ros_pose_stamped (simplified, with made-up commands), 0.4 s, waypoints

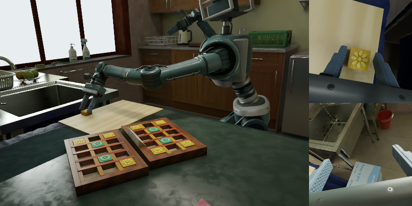R 401 -317 351, 84 16 -51, 12 -99 -11, 110. L 637 405 38, 24 56 -80, 92 -39 1, 49. Base. Camera -9 1340 391, 30 -91 -30, -95 -30 -4
right_pose: {position: {x: 0.4014, y: -0.3175, z: 0.3512}, orientation: {x: -0.869, y: -0.026, z: -0.488, w: 0.078}}
right_gripper: {position: 0.1100}
left_pose: {position: {x: 0.6369, y: 0.4054, z: 0.0378}, orientation: {x: -0.788, y: -0.526, z: -0.269, w: 0.172}}
left_gripper: {position: 0.0492}
base: {forward: 0.0000, left: 0.0000, turn_left: 0.000}

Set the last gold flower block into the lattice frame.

left_pose: {position: {x: 0.6372, y: 0.4056, z: 0.0376}, orientation: {x: -0.788, y: -0.527, z: -0.268, w: 0.174}}
left_gripper: {position: 0.0092}
base: {forward: -0.0001, left: -0.0001, turn_left: 0.000}
